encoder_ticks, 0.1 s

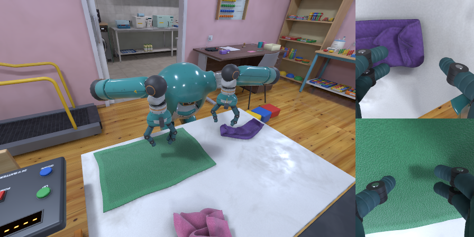R joints 141 88 -77 98 111 -103 -44, 538 -292 830, 0 5 -100, 3 100 5, 46, tips 0 -32 146, 12 31 147, -12 31 147. L joints 146 52 -73 102 -71 102 -45, 484 39 824, 5 5 -100, -63 -77 -7, 61, tips 0 39 146, 12 -39 146, -12 -39 147. Torso joints 177. Base. Camera 1036 -423 1279, -78 31 -55, 35 94 3
3655,3049,1171,3164,3308,881,1548,46,0,-32,146,12,31,147,-12,31,147,3709,2640,1220,3213,1243,3209,1541,61,0,39,146,12,-39,146,-12,-39,147,177,0,0,2048

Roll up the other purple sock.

3655,3049,1171,3164,3308,881,1548,47,0,-32,146,12,31,147,-12,32,147,3780,2537,1173,3230,1202,3268,1646,60,0,40,145,12,-38,146,-12,-39,147,177,0,0,2048
